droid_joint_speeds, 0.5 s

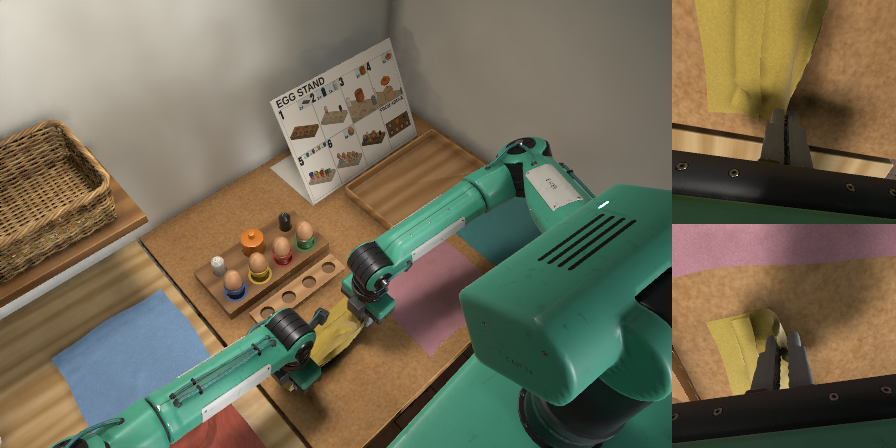R joints 63 44 -96 118 -120 78 -11, 431 -163 45, 0 0 -100, -100 0 0, 8. L joints 70 25 -104 111 65 -77 1, 429 42 43, -1 1 -100, -100 0 1, 2. Torso joints 720. Base. Camera 90 266 1070, 44 -43 -79, -69 -72 1

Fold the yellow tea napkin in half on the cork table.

[0.13, -0.02, 0.10, -0.08, 0.20, 0.09, -0.12, 0.95, 0.12, 0.01, 0.11, -0.07, 0.18, -0.07, -0.14, 0.99, 0.000, 0.000, 0.000, 0.000]
